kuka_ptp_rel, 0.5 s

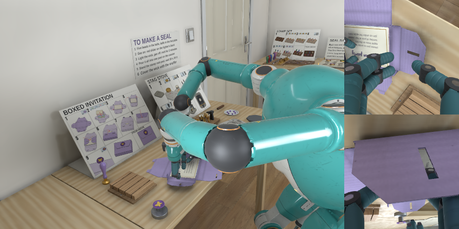R joints 100 81 -84 122 96 -46 -103, 451 -138 26, 7 46 -89, -95 29 8, 24, tips 0 -21 146, 12 21 146, -12 20 147. L joints 117 53 -85 103 105 -65 -35, 476 10 73, -8 -29 -95, 27 91 -30, 25, tips 0 24 145, 12 -19 147, -12 -17 147. Torso joints 368. Base. Camera 503 808 607, -2 -93 -37, -100 5 -7

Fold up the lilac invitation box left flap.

R: PTP_REL {A1 -0.07, A2 0.04, A3 -0.01, A4 -0.06, A5 0.09, A6 0.06, A7 -0.17}
R: GRIP(27.4)
R: SET_index({index_x 0.0, index_y 0.3, index_z 1.3})
L: PTP_REL {A1 -5.12, A2 1.74, A3 -1.10, A4 -0.55, A5 -3.10, A6 2.53, A7 -3.69}
L: GRIP(20.1)
L: SET_thumb({thumb_x 0.0, thumb_y -1.1, thumb_z 0.1})
L: SET_index({index_x 0.0, index_y 3.8, index_z 0.1})
L: SET_middle({middle_x 0.0, middle_y 4.4, middle_z 0.2})
